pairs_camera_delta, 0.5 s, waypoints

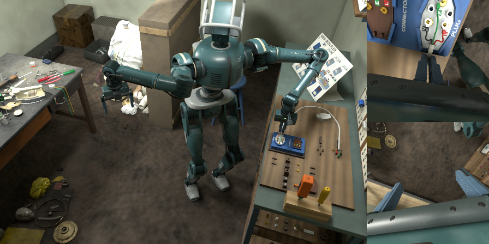R -296 -68 1386, 0 72 69, 94 -25 25, 110. L 547 44 1666, 1 73 68, -94 -22 25, 6. Base. Camera 1253, 0 -72 -69

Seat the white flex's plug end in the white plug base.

R: position x=+0 y=+0 z=+0 | L: position x=+0 y=+1 z=+1 rotation rx=+0.0 ry=-0.5 rz=-0.4 grip=-6 | base forward=+0 left=+0 turn_left=+0.0
